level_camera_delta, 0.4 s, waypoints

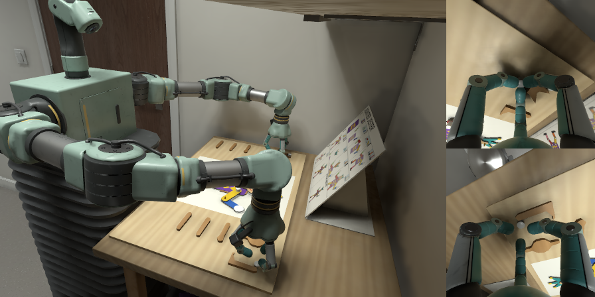R 101 506 467, 0 100 1, -28 -1 96, 26, tips 0 -21 133, 18 11 133, -18 10 133. L 249 530 1053, 0 100 0, 78 0 63, 10, tips 0 13 132, 11 -6 132, -12 -7 133. Base. Camera 547, 2 44 90, 100 -4 0

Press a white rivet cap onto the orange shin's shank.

R501501500500500500501t500500499i500500500m500501500 L500500500500500500490t500497498i496502498m505504496 B500500500
